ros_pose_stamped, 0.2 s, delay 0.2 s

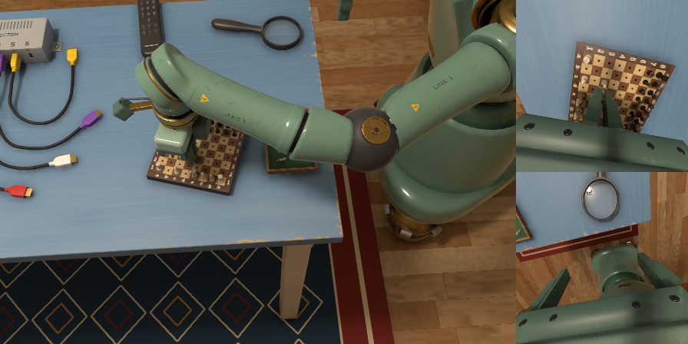R 409 54 914, 0 0 -100, 0 -100 0, 110. L 693 320 817, 0 0 -100, -29 -96 0, 5. Camera 583 780 1600, -1 -47 -88, -100 6 -2
right_pose: {position: {x: 0.4087, y: 0.0539, z: 0.9142}, orientation: {x: 1.000, y: -0.001, z: -0.001, w: 0.001}}
right_gripper: {position: 0.1100}
left_pose: {position: {x: 0.6933, y: 0.3197, z: 0.8169}, orientation: {x: 0.990, y: -0.144, z: 0.000, w: 0.001}}
left_gripper: {position: 0.0054}

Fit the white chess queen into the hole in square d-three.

right_pose: {position: {x: 0.4088, y: 0.0539, z: 0.9141}, orientation: {x: 1.000, y: -0.001, z: -0.001, w: 0.001}}
left_pose: {position: {x: 0.6929, y: 0.3197, z: 0.8122}, orientation: {x: 0.989, y: -0.145, z: 0.000, w: 0.001}}
left_gripper: {position: 0.0000}
